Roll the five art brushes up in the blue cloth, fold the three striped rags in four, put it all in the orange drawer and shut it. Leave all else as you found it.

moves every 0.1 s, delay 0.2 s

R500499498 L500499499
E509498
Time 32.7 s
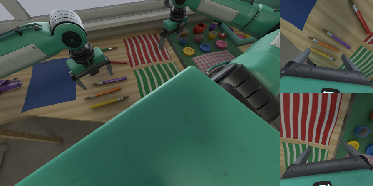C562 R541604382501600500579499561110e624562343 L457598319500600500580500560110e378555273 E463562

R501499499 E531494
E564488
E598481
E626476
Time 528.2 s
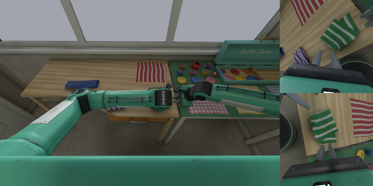C552 R554646352469589533500465594013e648577288 L516644347484588544572541444033e433607324 E500552

R501500510494500500500 L498500507496483493500e501490505
R501501510494500499500 L499501508495483493503e499488506
R501501510494500499500 L498501508495483493500e499487507
R500501511494500500500 L498501509495482493500e499494503
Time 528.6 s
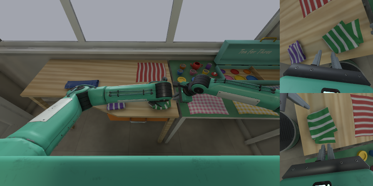C552 R555647357469592525500474597008e646576292 L516644351483592535587530462036e433603326 E500552

R501501511494500500500 L498501509495482493500
R500501511494500500500 L499501508495483493500
R500501511495500500500 L499501508496484493500
R500501510495500500503 L499501508496484494500
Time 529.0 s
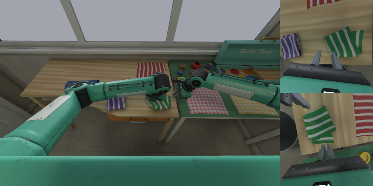C552 R555648362469594516500483599008e643577296 L516645355485596523597519484036e433603326 E500552

R501501510495500500503 L498501508496484494500
R501501510495500500503 L499501508496485494503
R500501509496500500503 L498502508496486494500
R500501509496500500503 L499501507497487494500
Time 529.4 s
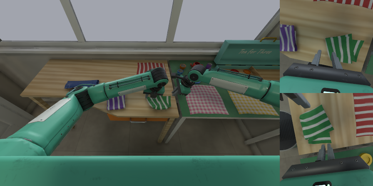C552 R555649366469595509500491600008e639577300 L515646358489598515599510506039e433607324 E500552

R500501508497500500503 L498500507497487495500
R500500507497500500496 L499500505497489496500
R500500506497500499500 L499501505498490496500
R500500505498500499500 L499500504498492497500
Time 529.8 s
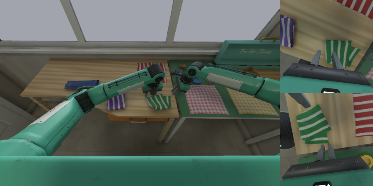C552 R556650369469595505499495600004e637578303 L515646361494599509598504522039e434609323 E500552

R499500504498500500500 L498500504498493497500e500499501
R500500503 L499500502499495498500
R500500502499500500500 L499500501500496499500
L500499500500498499500
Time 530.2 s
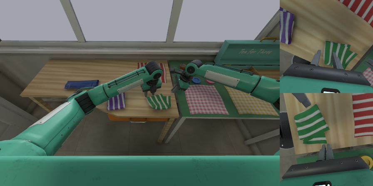C552 R556651372469595501499499600004e635578305 L515647363498600505594501533039e433609322 E500552

hold
hold
hold
R497502499501500500500 L498502500
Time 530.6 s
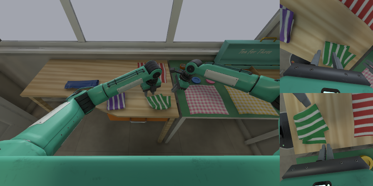C552 R556651372469595500499499600004e634579305 L515647363498600505594500535039e433610322 E500552

R496505499502500500500 L498506501
R495508498503500500500e498501502 L498511501
R495510499504500500500 L498513501
R495511499504500499500 L498514502
R495512498504500499500 L498514502
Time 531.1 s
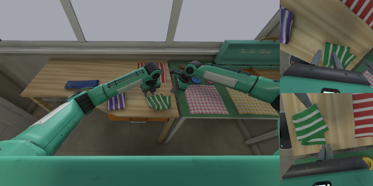C552 R555653372469595503499496600004e634579305 L515650364498600505594500535039e433611321 E500552

R496511499503500500500 L499513501
R497510499502500500500 L499511500
R498508499 L499510500
R499506499501500500500 L499510499
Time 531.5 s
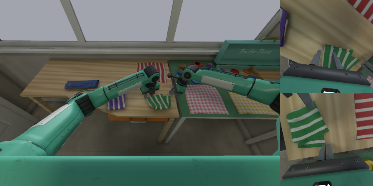C552 R553658372469595508499492600004e634581305 L514656365498600505594500535039e433613320 E500552

R500505499 L499508499
R500505499 L499507499
R499504499 L499505499
R499503499 L499503499
